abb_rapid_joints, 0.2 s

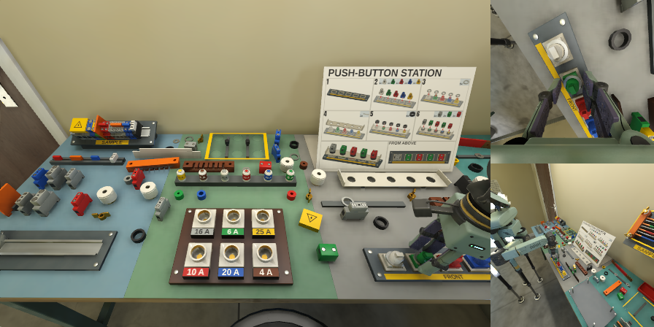R joints 99 103 -78 120 -72 94 -64, 547 -237 45, 0 1 -100, 100 -4 0, 38. Torso joints 570. Base. Camera 232 31 484, 67 27 -69, 38 -93 0
MoveAbsJ [98.9,102.8,-77.5,120.3,-72.2,94.1,-64.3], vmax, fine, tool0;
g_MoveTo 38.1;
Set_torso [569.8];
Set_base [0.0,0.0,0.0];

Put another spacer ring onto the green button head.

MoveAbsJ [98.9,103.1,-77.0,120.1,-71.7,94.4,-64.4], vmax, fine, tool0;
g_MoveTo 45.1;
Set_base [0.1,-0.2,0.0];
